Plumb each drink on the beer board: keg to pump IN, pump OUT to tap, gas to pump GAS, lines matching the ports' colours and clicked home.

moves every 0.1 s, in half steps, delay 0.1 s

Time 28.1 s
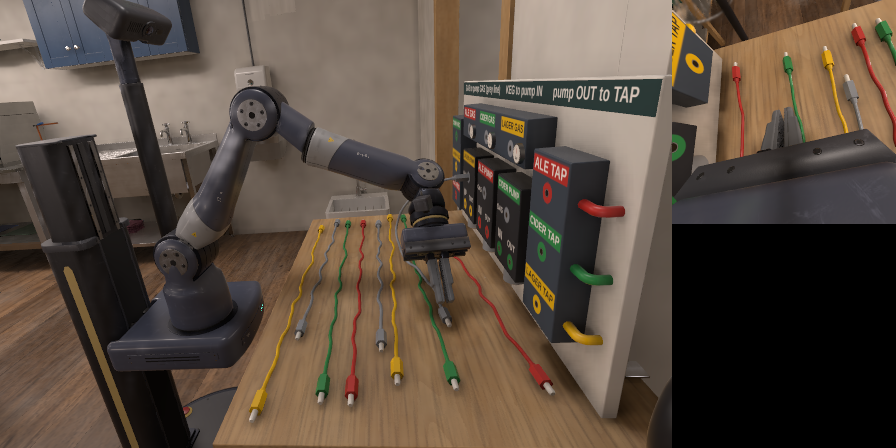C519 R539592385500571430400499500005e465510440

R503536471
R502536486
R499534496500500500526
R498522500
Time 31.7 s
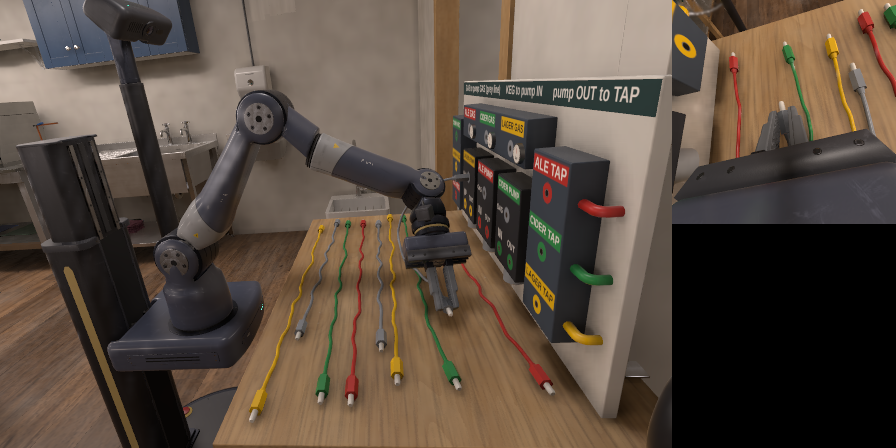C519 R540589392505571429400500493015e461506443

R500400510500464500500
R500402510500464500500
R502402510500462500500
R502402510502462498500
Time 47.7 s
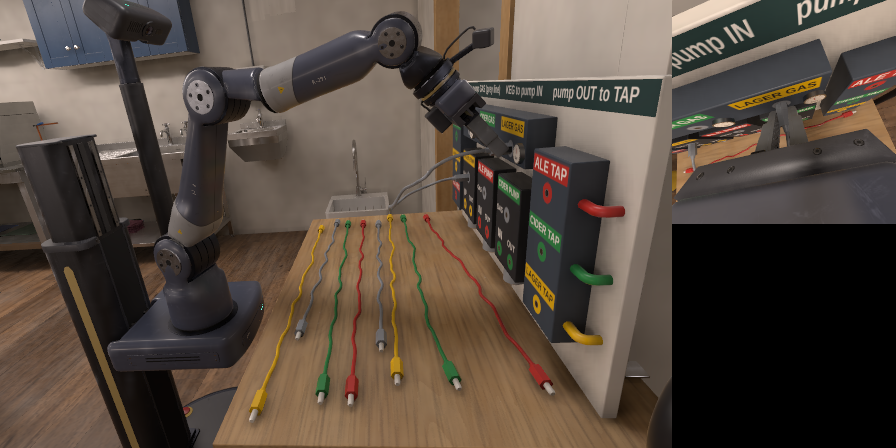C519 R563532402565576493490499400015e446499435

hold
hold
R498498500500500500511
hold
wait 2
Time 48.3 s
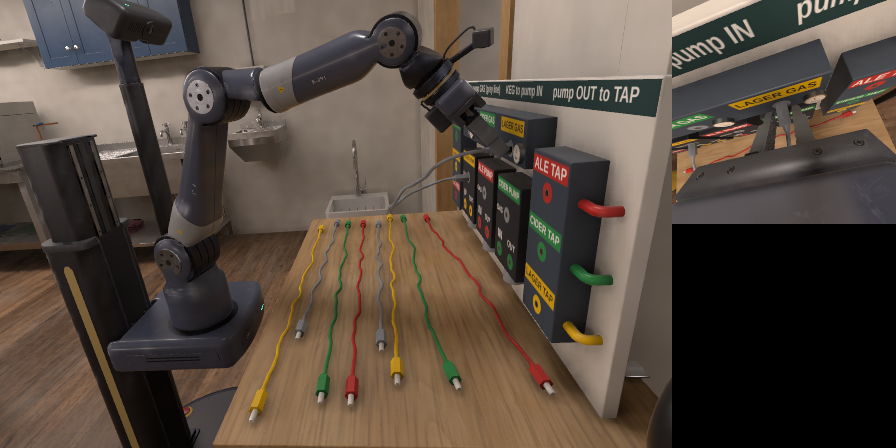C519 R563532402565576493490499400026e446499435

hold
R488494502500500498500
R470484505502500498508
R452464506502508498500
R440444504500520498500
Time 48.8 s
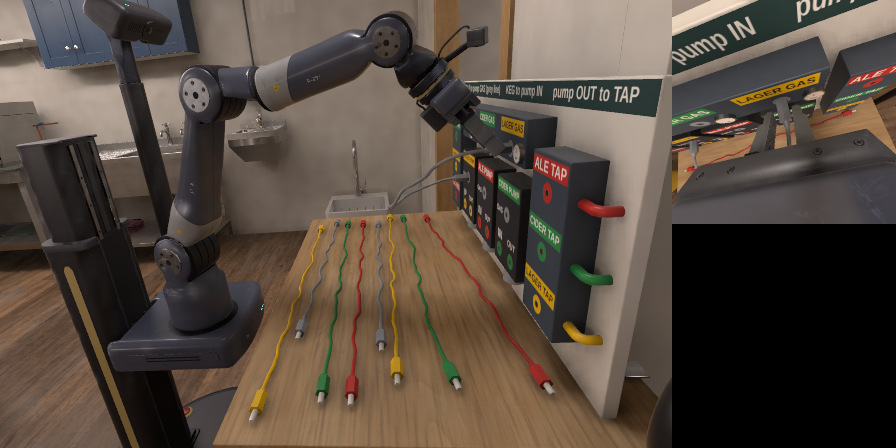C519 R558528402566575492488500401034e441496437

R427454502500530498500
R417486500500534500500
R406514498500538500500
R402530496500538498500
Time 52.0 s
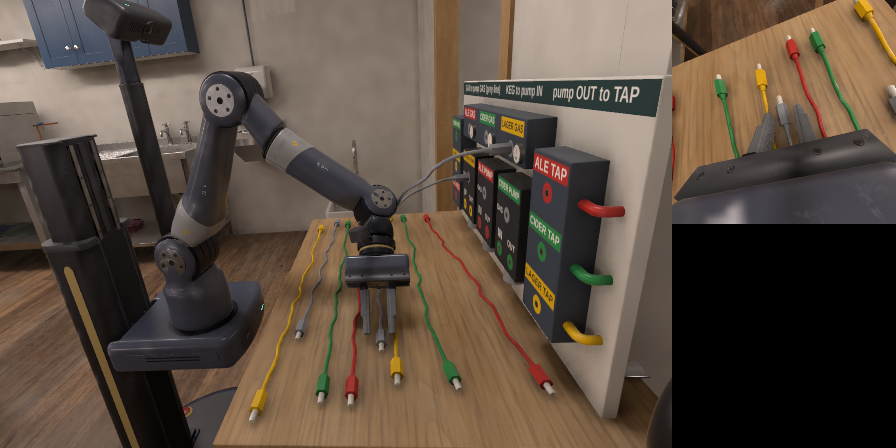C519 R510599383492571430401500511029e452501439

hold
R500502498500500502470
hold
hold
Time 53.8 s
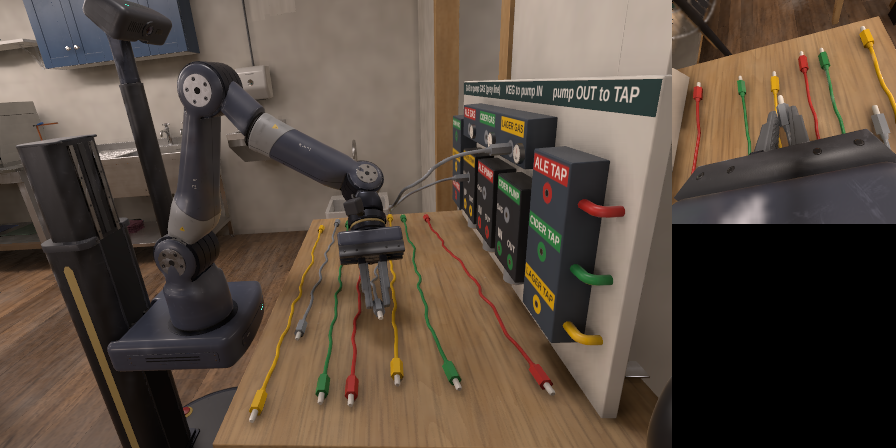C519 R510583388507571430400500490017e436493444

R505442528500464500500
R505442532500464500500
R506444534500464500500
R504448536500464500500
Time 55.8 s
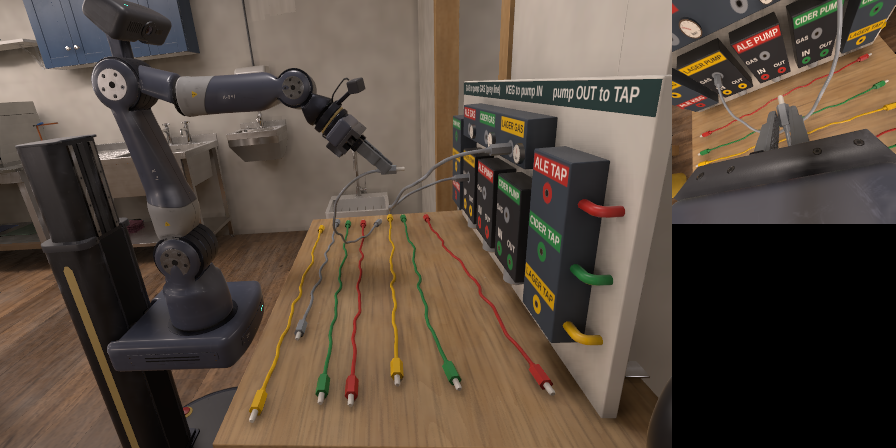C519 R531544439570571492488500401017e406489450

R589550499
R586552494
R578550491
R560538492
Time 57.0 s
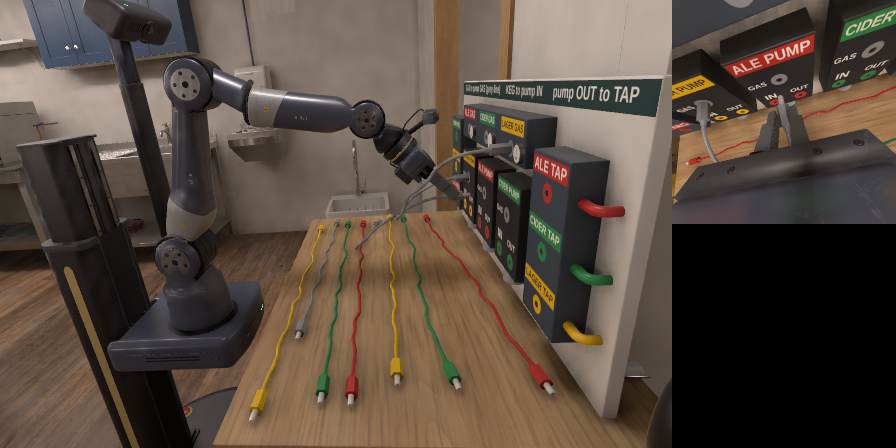C519 R558558437570571493491500400017e435493448

R529496493
R530496495
R530498495
R528498497
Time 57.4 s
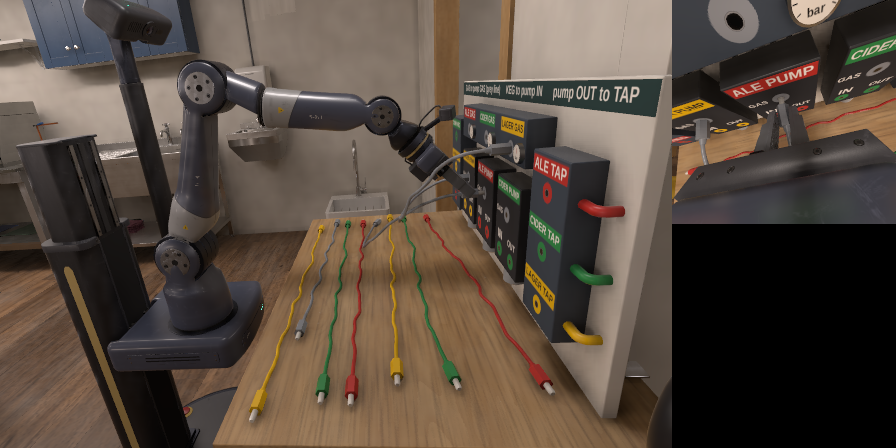C519 R565558436570571493491500400017e442495447

R528498497
R522498498
hold
hold
R510496498
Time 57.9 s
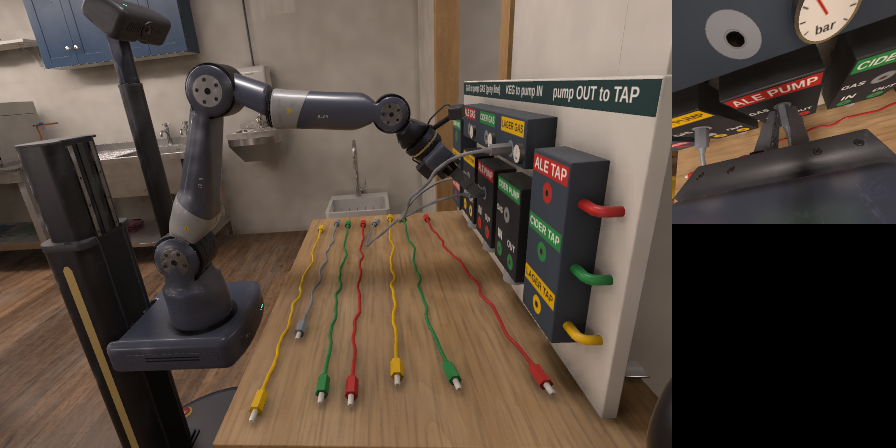C519 R567558435569572493490500400017e444497447

R504496499
R498496500
R494496501
hold
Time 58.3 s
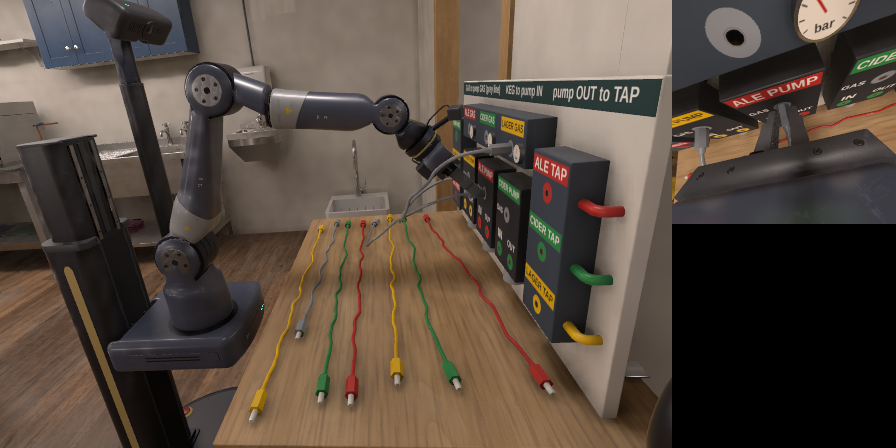C519 R567558435570571493490500400017e443496447

R494496501500498498500
hold
hold
R498498500
hold
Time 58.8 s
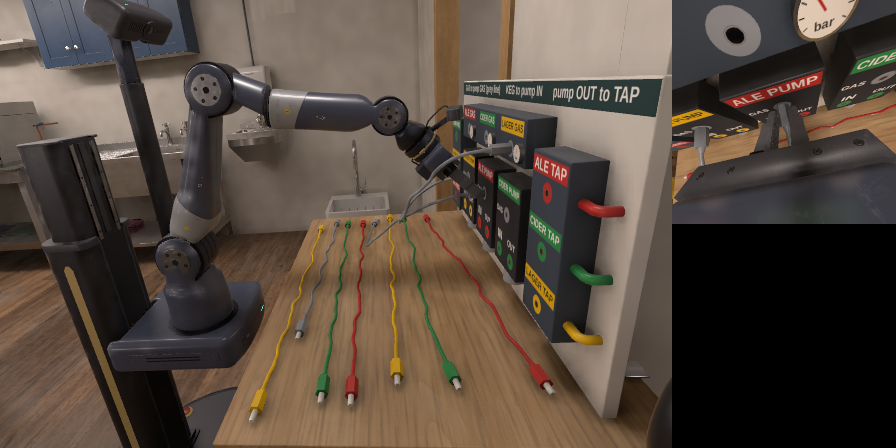C519 R567558435570571493491500400017e443496447

hold
hold
R496498501500500500510
R496498501500500500509
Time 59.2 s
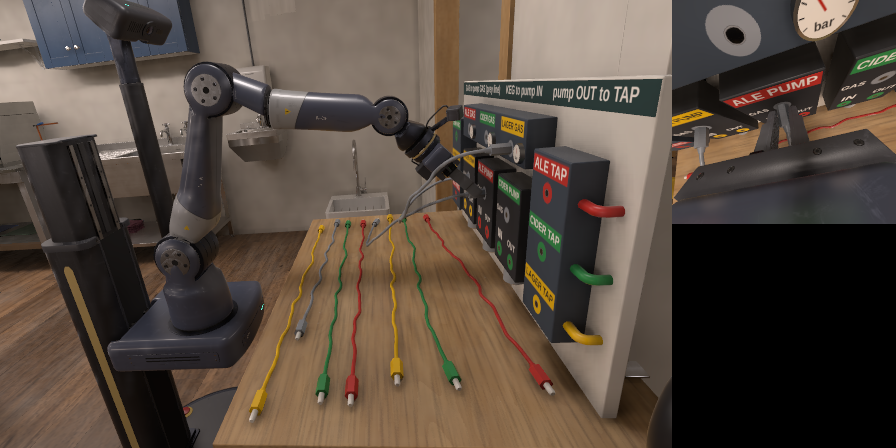C519 R566558436570571493491500400022e443496447

hold
hold
R498498498
R482490501
R464480502500498500509
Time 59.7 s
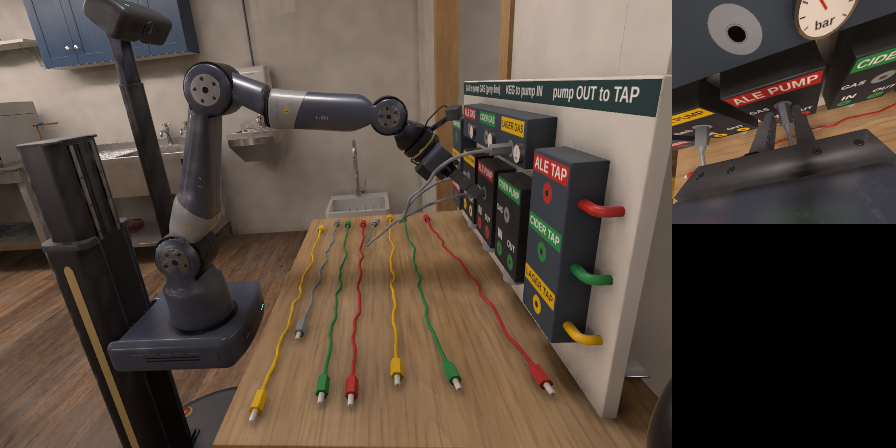C519 R565557436570571493491500400026e441495447

R450458506500488500500
R443442512500478500500
R443450534502470500500
R449474561502466500500
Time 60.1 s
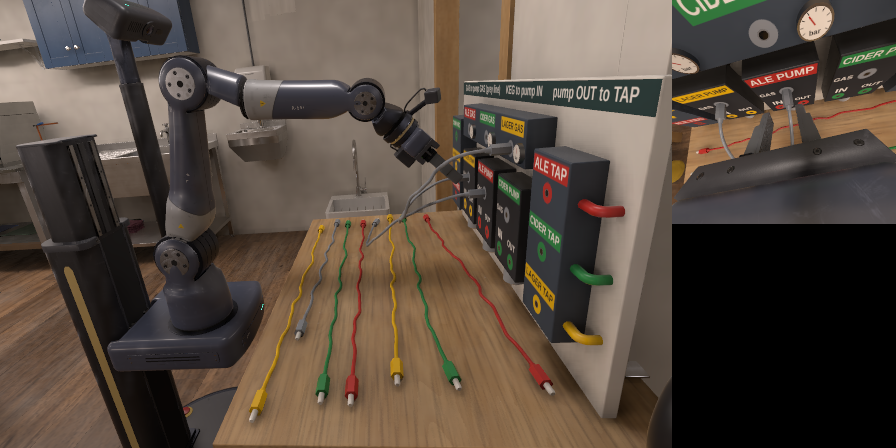C519 R554547440571570504506500400035e429491448

R453496583500462500500
R455506593500462500500
R455510595500464500500
R453512597500462500500
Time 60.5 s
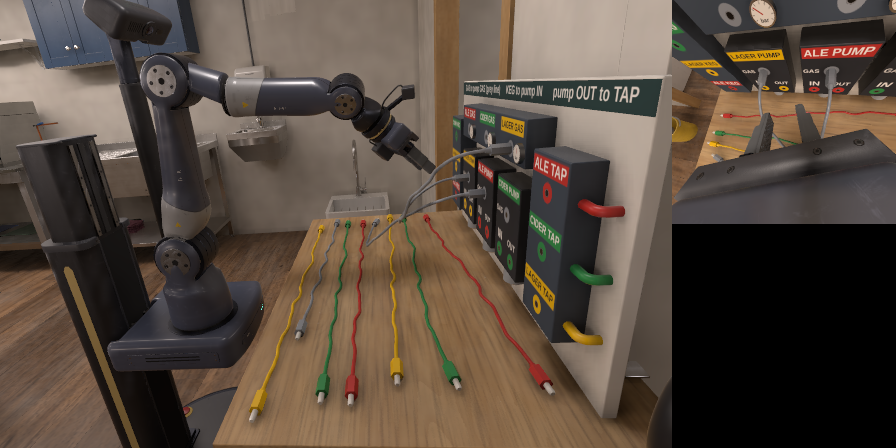C519 R544548459567570523533500406035e421490449

R453514597500462500500
R454514599500462500500
R453512597500464502500
R453512595502464502500
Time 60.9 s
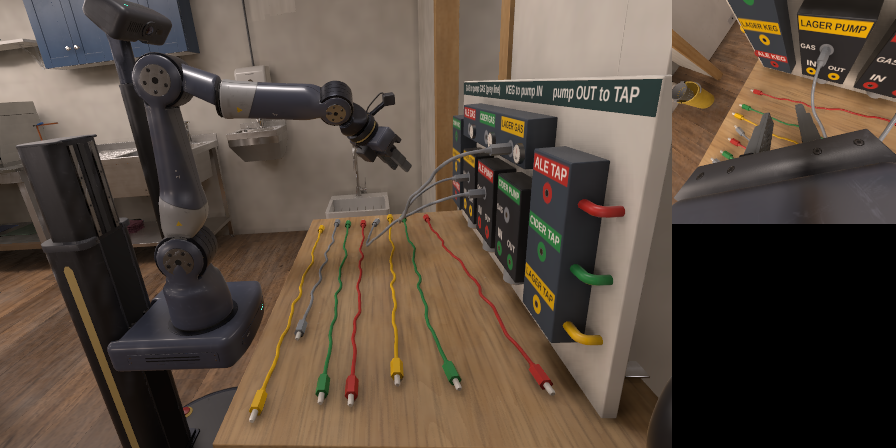C519 R534551481558571541558499419035e417489451

R454514591502464500500
R458520588500462500500
R463530581500462500500
R470540574502462500500
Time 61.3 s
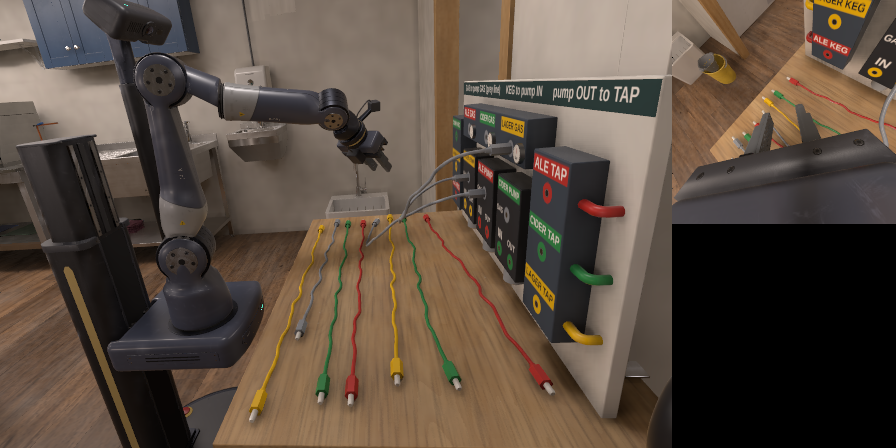C519 R524557503542571557581499441035e419489452

R478552563502464500500
R485564553500464500500
R492576546500462500500
R498584537500462500500
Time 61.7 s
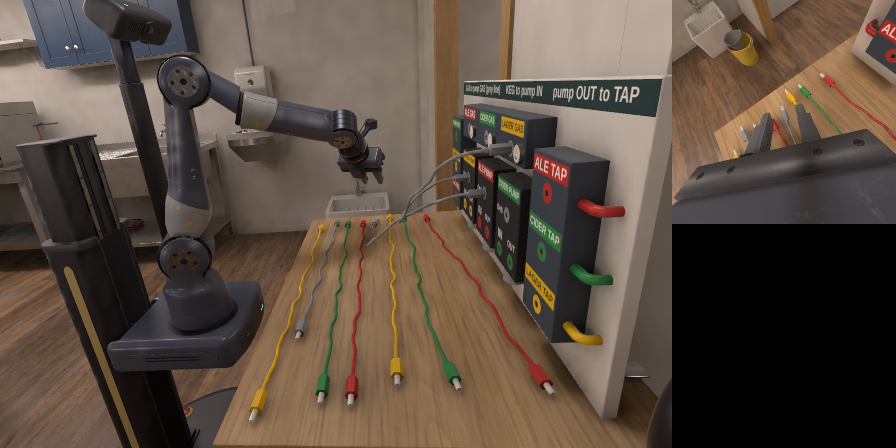C519 R521570513527571566593500462035e431492456

R503590528500464500500
R506592523500466500500
R505574517500474500500
R502554512500482500500
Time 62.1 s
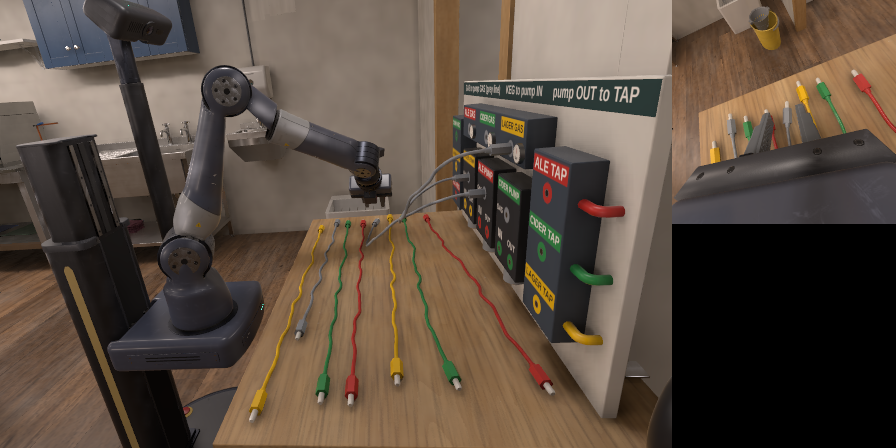C519 R522589519510571570599500486035e448499461

R499526506502490500500
R498508500
hold
hold
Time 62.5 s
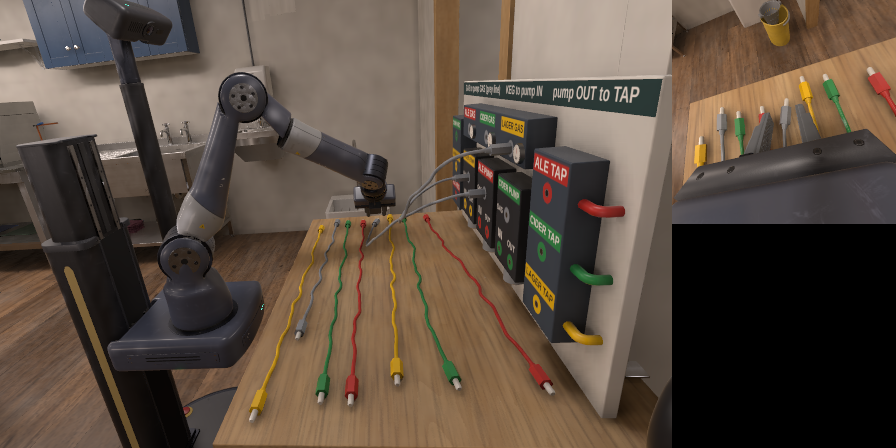C519 R522592520506570571600500491035e452501461

hold
hold
R500498498
hold
R499498496
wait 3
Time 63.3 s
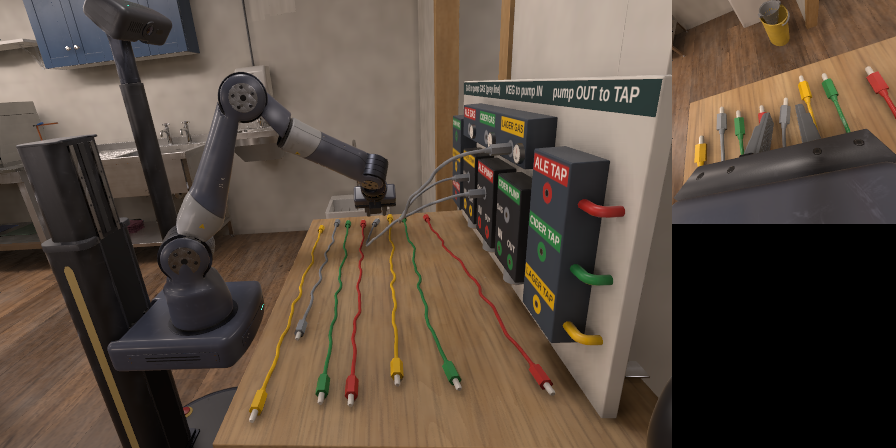C519 R522592520506570571600500491035e452501461

R499516504498504500500
R497534509498508498500
R498540511
R500530510500504500500
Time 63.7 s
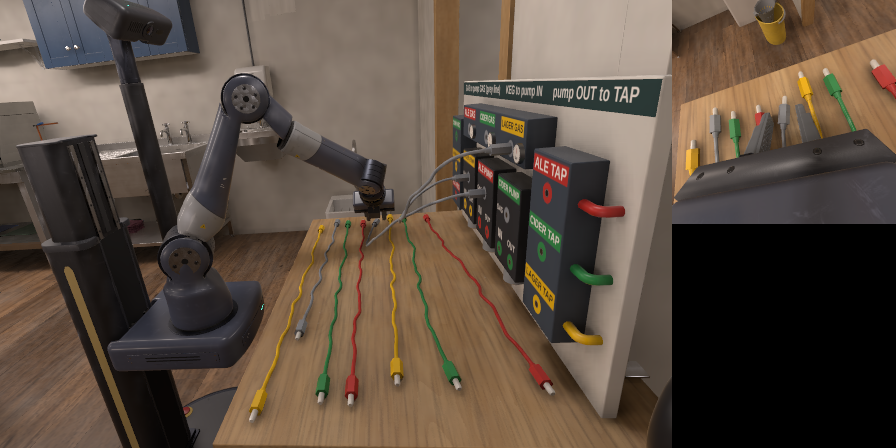C519 R522598521509571570599500487035e453502463

R499518506
R498504502500500500500
hold
hold
R500498498500500500465
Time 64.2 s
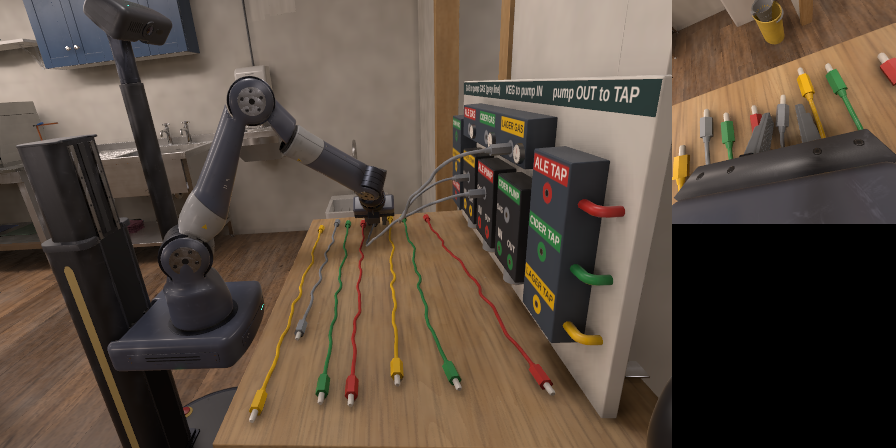C519 R522601522510571570599500486035e455503464

hold
R498498498
hold
hold
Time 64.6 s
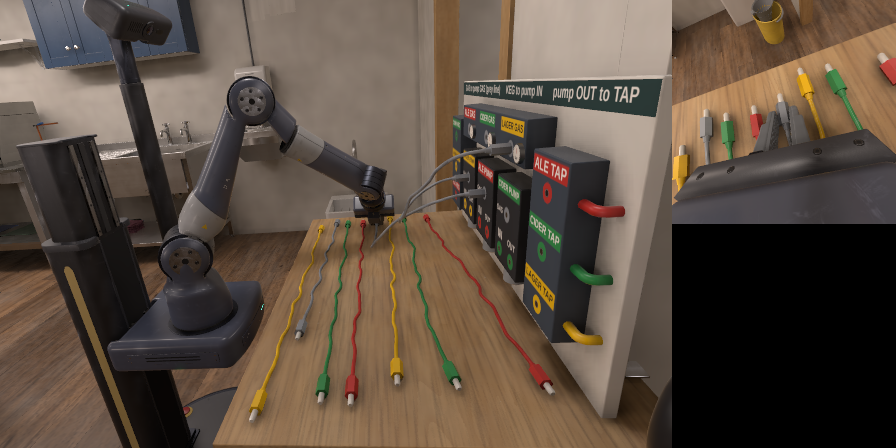C519 R522601522510571570599500486017e455503464

hold
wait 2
R500480498
R500456498500504500500
R498434498500514500500
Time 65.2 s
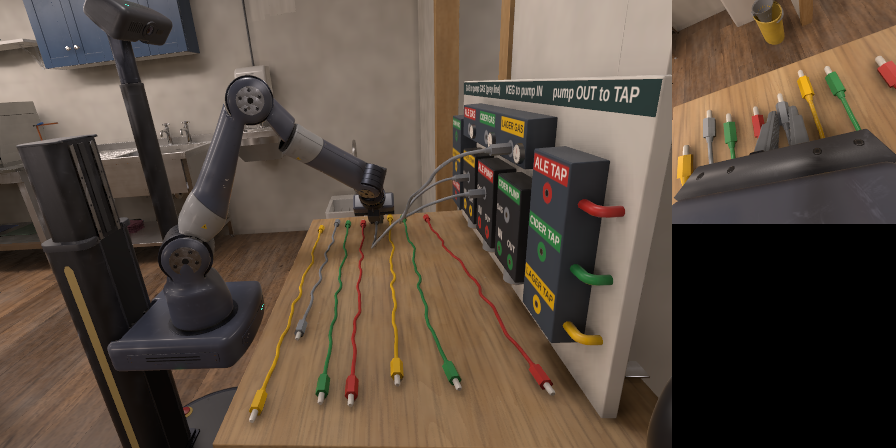C519 R522596522510571569599500485017e452501463

R498422498500524500500
R501418496502532500500
R505422493502534500500
R508424487500534500500
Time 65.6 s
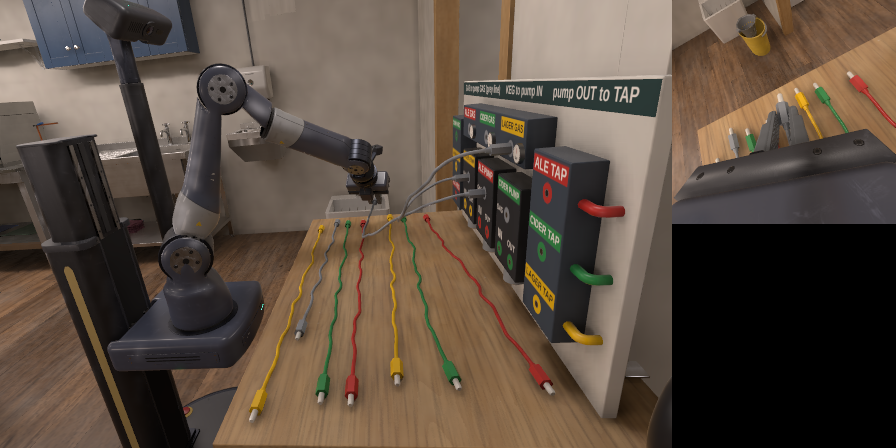C519 R523580522525571566593500464017e438495460

R514428477500536500500
R523434466500536500500
R528440459500536500500
R531444454500536500500
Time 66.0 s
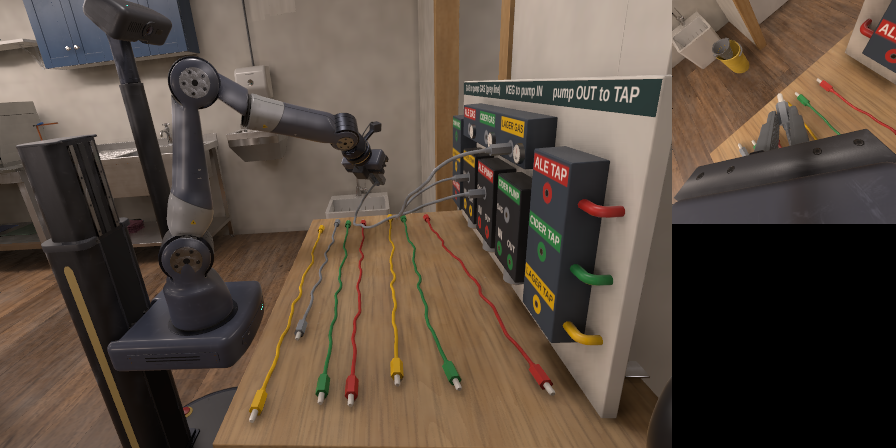C519 R527565515542571556580500440017e428491457

R532446452500536500500
R534444450500536500500
R532444450500536500500
R532444450500536500500
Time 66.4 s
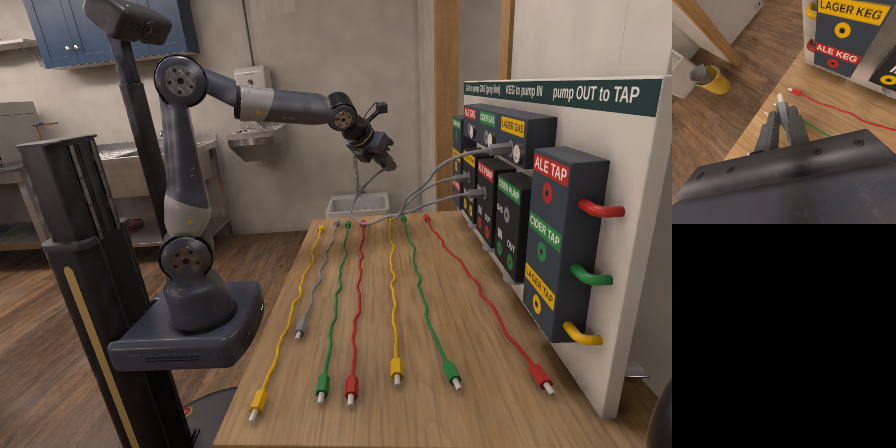C519 R536551503557571541558500419017e423490455

R534446450500536500500
R534444448500536500500
R532446448500536500500
R534450450500536500500
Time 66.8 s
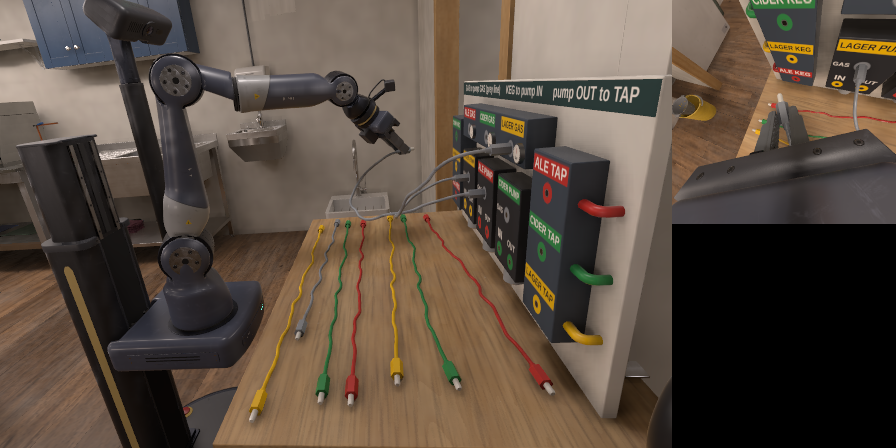C519 R542541494565571526537500407017e423490455

R536454447500536500500
R537464445500536500500
R539472443500534498500
R539484445500534498500
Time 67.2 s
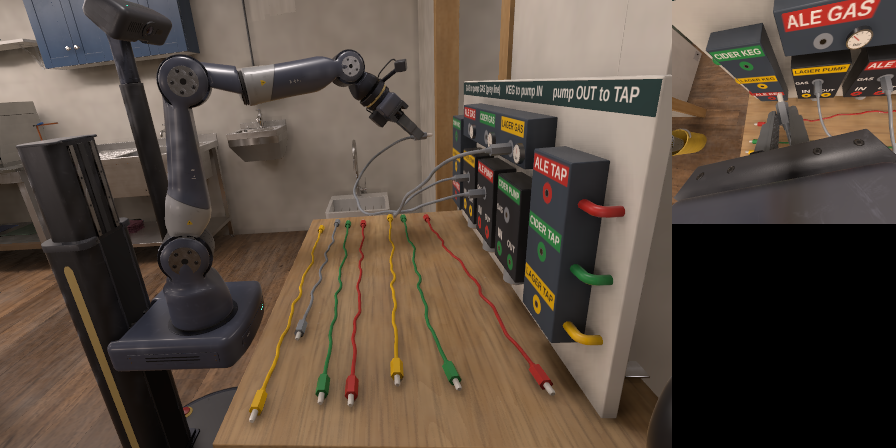C519 R551533482570571508511500401017e427491455

R537492445500532500500
R531496456500524500500
R521498470500516500500
R509500482500510500500
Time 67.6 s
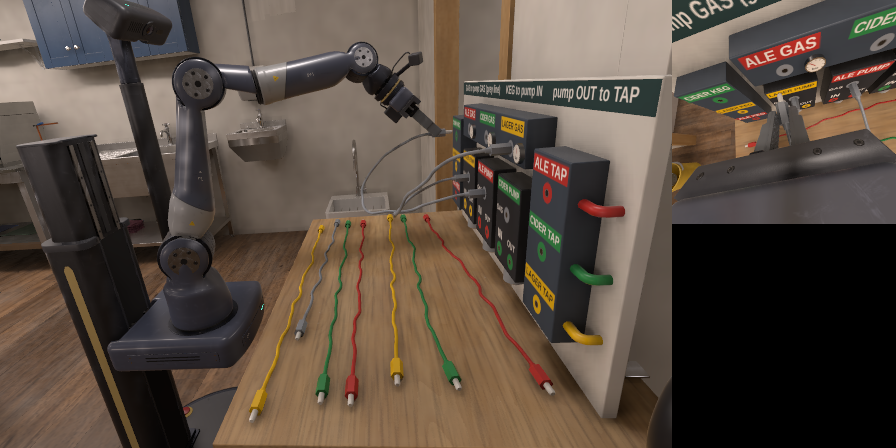C519 R558532472570571494491500400017e434493456

hold
hold
hold
hold
R511494494
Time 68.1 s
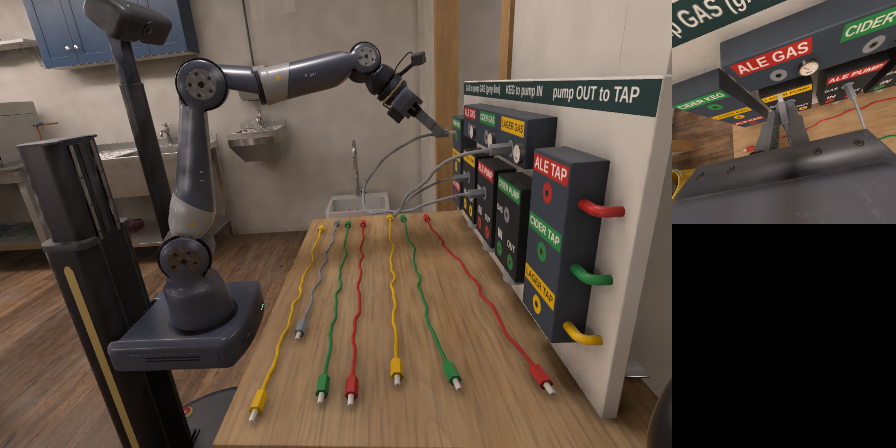C519 R558532472570571493491500400017e434493456

R522490488
R527494489
R527496493500498500500
R526498496
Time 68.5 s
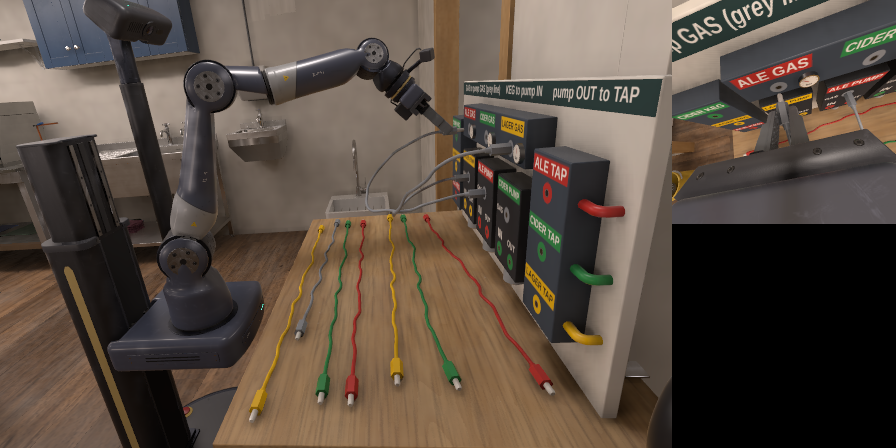C519 R565531470570571494491500400017e440495457

R524498496
R524498496
R528498497
R530498497
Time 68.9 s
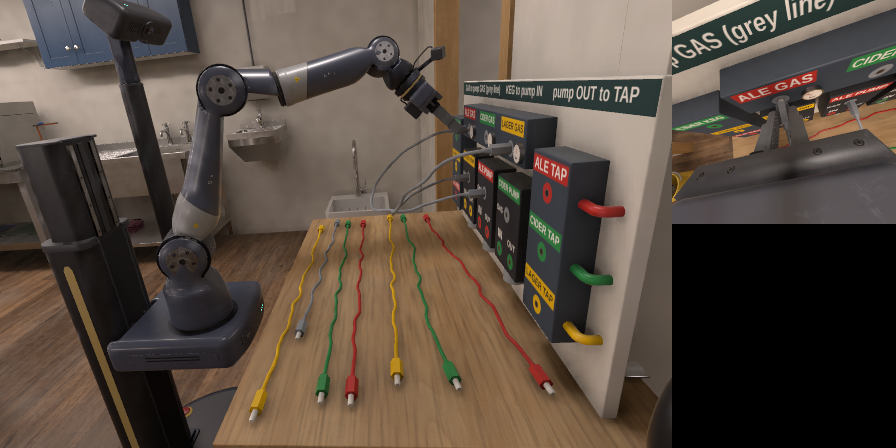C519 R569530469569572493491500400017e445497457

R534500498
hold
R526498498
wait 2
R518498499
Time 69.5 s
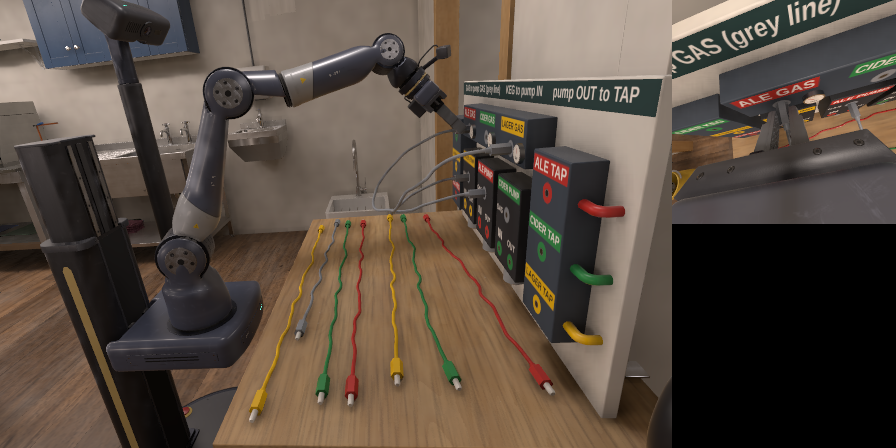C519 R569531469568573494491499400017e447498458

R510498500
R502498500
R494498501
R494498499
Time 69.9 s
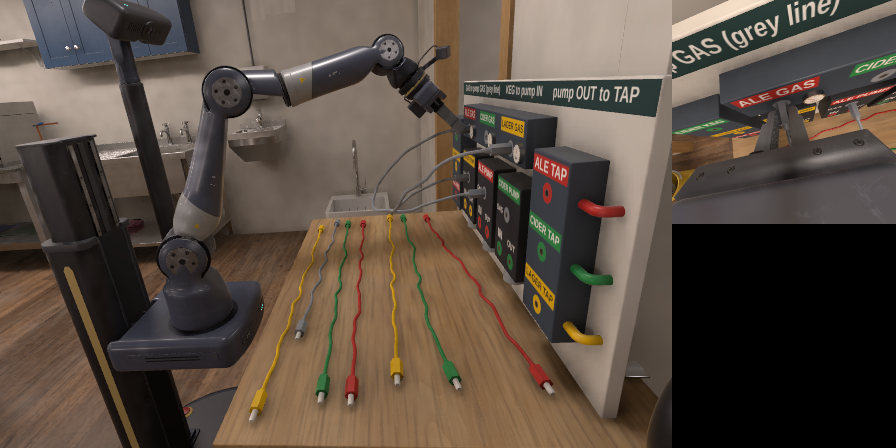C519 R569531469569572494491500400017e445497457

hold
hold
R494496499500500500510
hold
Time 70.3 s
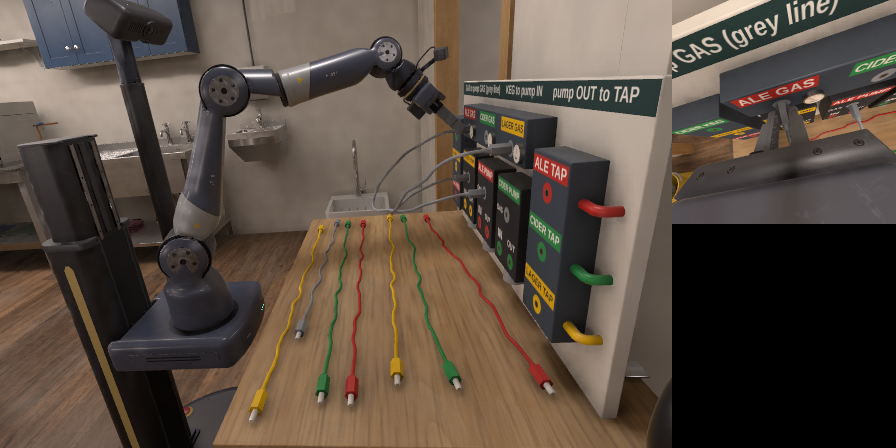C519 R569531469570571494491500400018e444497457

R496498501
hold
R488494500
R470486501
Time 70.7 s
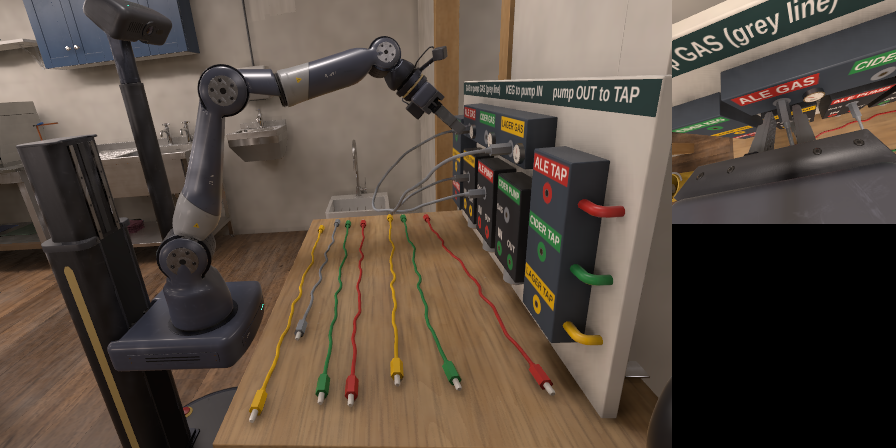C519 R568530469570571494491500400027e443496457

R446476503500492500504
R426466506500482500500
R414462508500472500500
R413468513500466500500
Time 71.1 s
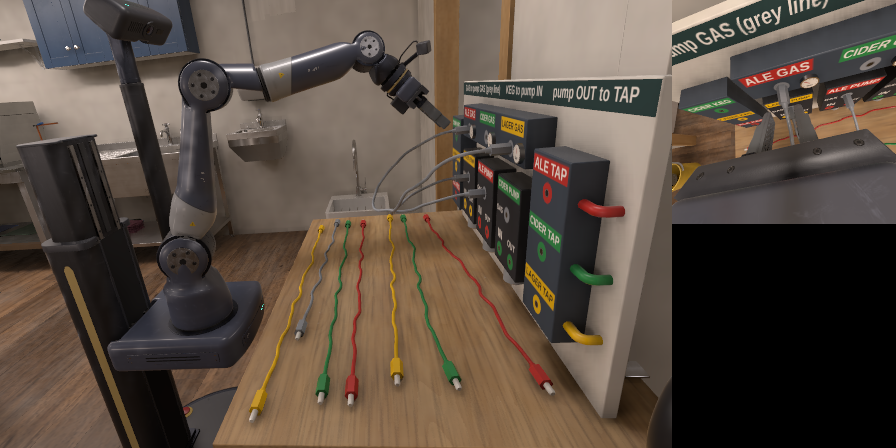C519 R553524471571571502504500400031e429491454

R420486521500464500500
R433512534500464500500
R445538546500464500500
R454558554500464502500
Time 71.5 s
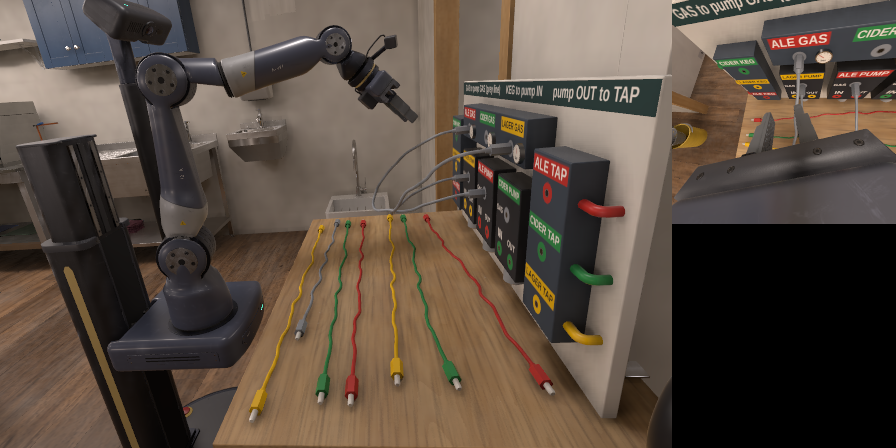C519 R538526478568570521531499405031e415489451

R459572558500462502500
R461574559502462500500
R463574557502464500500
R469574554500464500500
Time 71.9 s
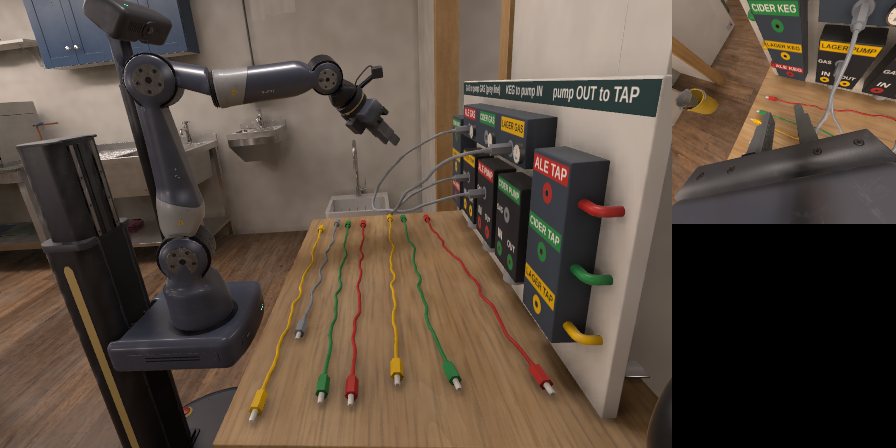C519 R530540490560570538553500415031e413489451

R478576550500462500500
R491574544500462500500
R507574539500462500500
R520574533500462500500
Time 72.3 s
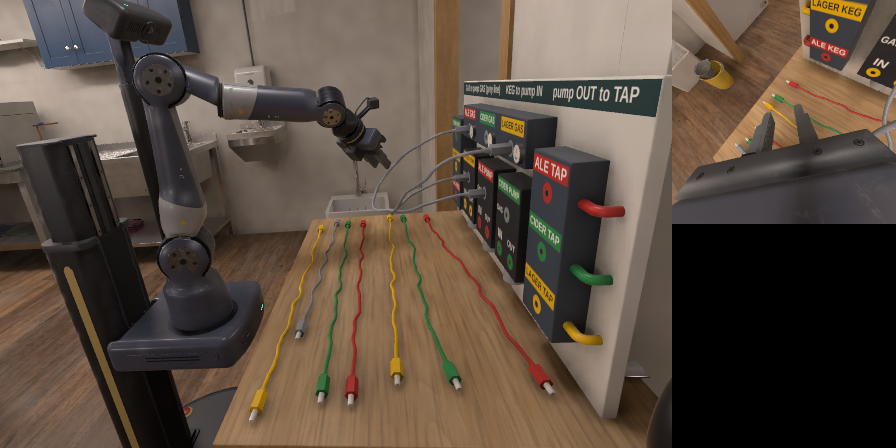C519 R527559502545571555577500436031e422490453

R535574527500464500500
R548574520500464500500
R557574515500464498500
R561574514500462498500
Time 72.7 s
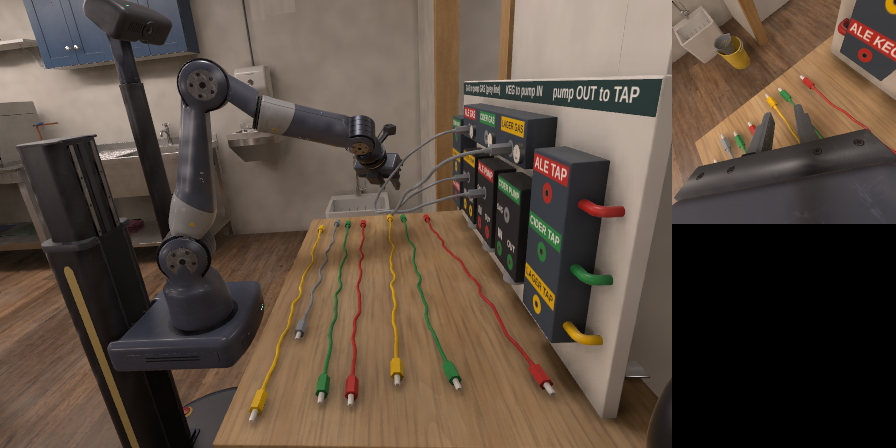C519 R537576507528571565592500460031e445497456

R563572512500464500500
R562570510500466500500
R552560509500470500500
R537544506500478498500
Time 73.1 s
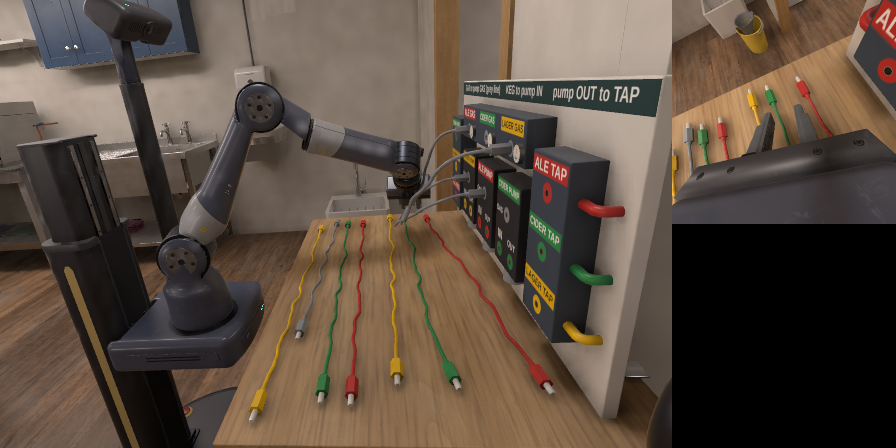C519 R549590509512571569598500483031e469513458

R521524503502488498500
R506508501
R500500500500500500500
R498498498
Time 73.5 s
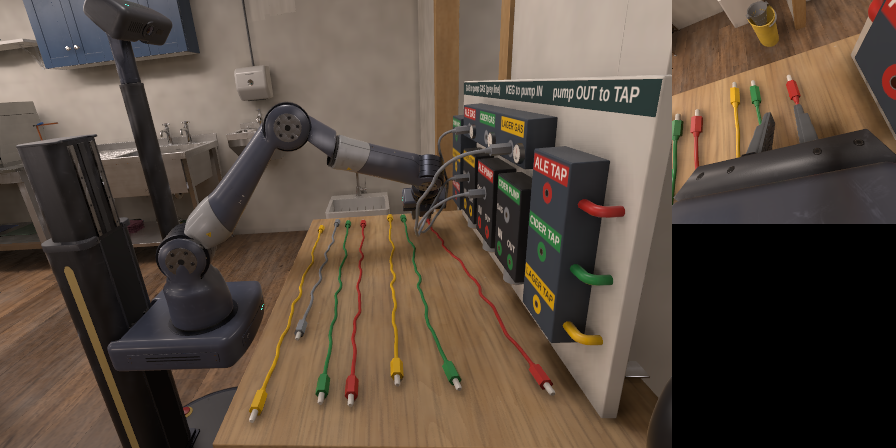C519 R553595510507571571600500491031e473517459

hold
hold
R506504509500498500500
R516512522
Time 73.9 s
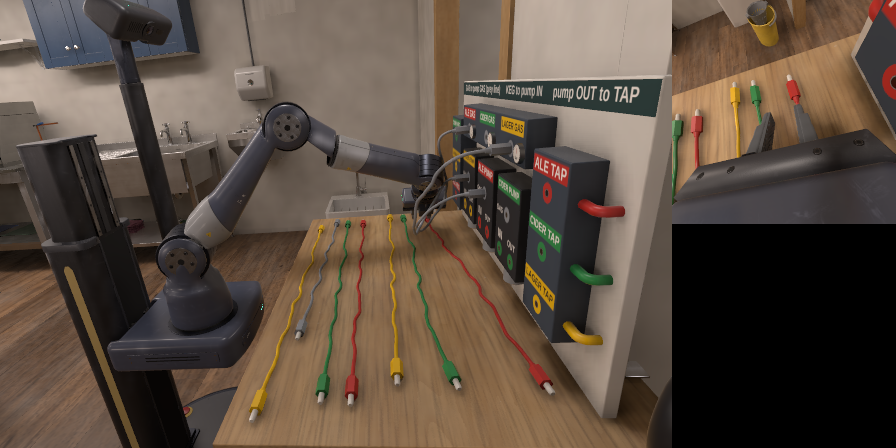C519 R554595511506571570600500491031e474518459

R519518529500498500500
R520518533
R517518532
R515518528
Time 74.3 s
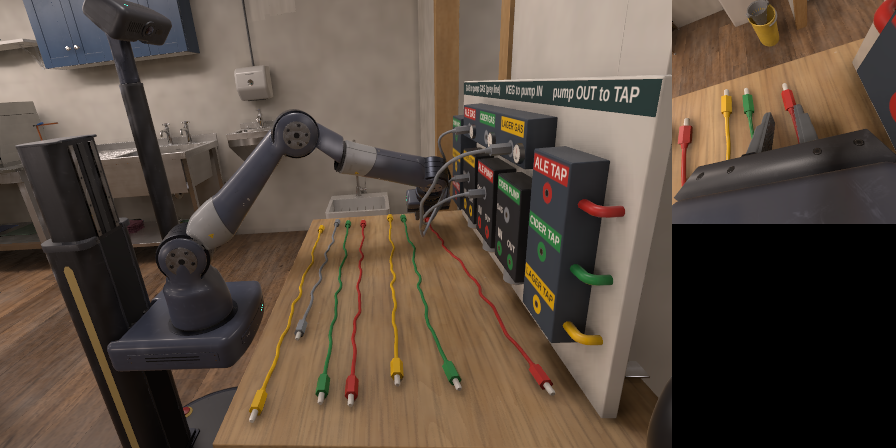C519 R558599518505571570600500492031e478524463

R511512518
hold
hold
R498496498502500500469
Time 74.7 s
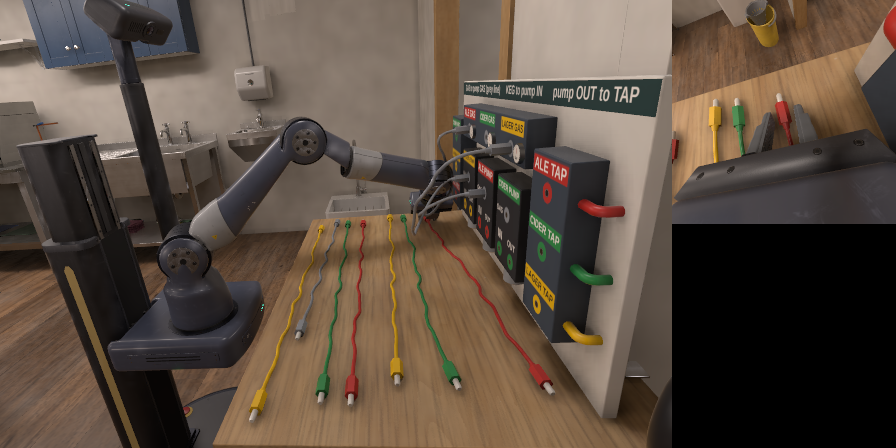C519 R560601521505571570600500492031e480526464

hold
hold
hold
hold
